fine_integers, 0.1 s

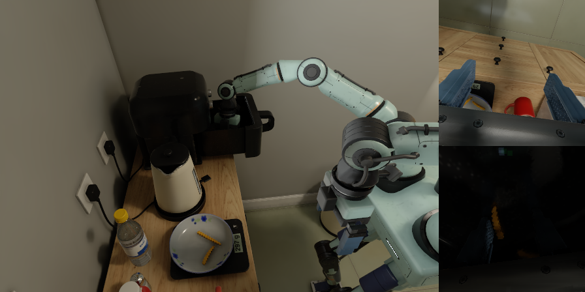R 470 -387 48, 9 24 -97, -93 37 0, 54. L 294 153 244, 0 0 -100, 0 100 0, 94. Camera 529 445 739, -3 -76 -64, -99 9 -6
47037,-38722,4780,-16423,24140,2150,5392,29381,15344,24417,14,-31415,0,9400

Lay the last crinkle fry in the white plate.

47031,-38733,4791,-16413,24145,2149,1892,29382,15344,24419,13,-31415,1,9400
